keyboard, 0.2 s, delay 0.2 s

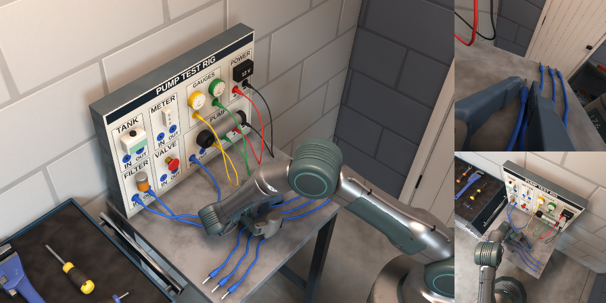R 151 1157 948, 76 31 57, 63 -11 -77, 18. Base. Camera 2057, 0 71 70, 100 0 0

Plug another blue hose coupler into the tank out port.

> d1 s1 x18
